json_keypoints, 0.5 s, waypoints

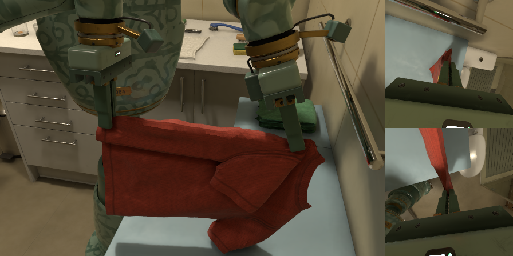R 508 -11 257, 15 -7 -99, 90 -40 16, 4. L 624 258 260, 30 27 -92, 90 -40 18, 4. Base. Camera 970 34 539, -81 17 -56, 20 98 0
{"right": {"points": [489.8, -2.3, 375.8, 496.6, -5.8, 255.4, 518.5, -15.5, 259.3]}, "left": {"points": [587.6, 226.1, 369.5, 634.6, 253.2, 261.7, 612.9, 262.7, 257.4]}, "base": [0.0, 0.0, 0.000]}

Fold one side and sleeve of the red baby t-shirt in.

{"right": {"points": [485.3, -3.4, 376.9, 494.5, -7.7, 256.9, 512.5, -15.7, 260.3]}, "left": {"points": [584.2, 225.2, 371.0, 629.7, 253.2, 263.1, 611.7, 261.2, 259.5]}, "base": [-40.7, -11.6, 0.000]}
